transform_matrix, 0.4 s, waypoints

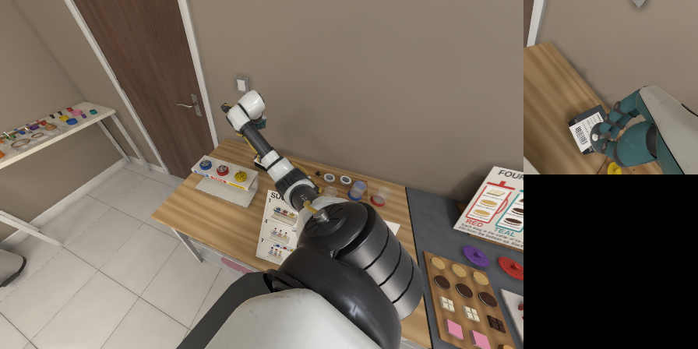R 518 -552 293, 0 0 -100, 58 -82 0, 5, tips 15 36 124, 23 56 125, 6 57 126, -10 43 57, -21 41 52. Base. Head -49 47. Camera 45 -66 757, 45 -51 -73, -75 -66 0
matrix: 0.818 0.576 0.001 0.518 0.576 -0.818 0.004 -0.552 0.003 -0.003 -1.000 0.293; gripper: 0.005; thumb: 0.015 0.036 0.124; index: 0.023 0.056 0.125; middle: 0.006 0.057 0.126; ring: -0.010 0.043 0.057; little: -0.021 0.041 0.052
base: 0.000 0.000 0.000
head: -0.854 0.818

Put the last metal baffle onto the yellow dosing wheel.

matrix: 0.887 0.462 -0.001 0.521 0.462 -0.887 0.002 -0.481 0.000 -0.002 -1.000 0.281; gripper: 0.000; thumb: 0.014 0.045 0.122; index: 0.023 0.052 0.123; middle: 0.006 0.052 0.123; ring: -0.010 0.043 0.056; little: -0.021 0.042 0.051
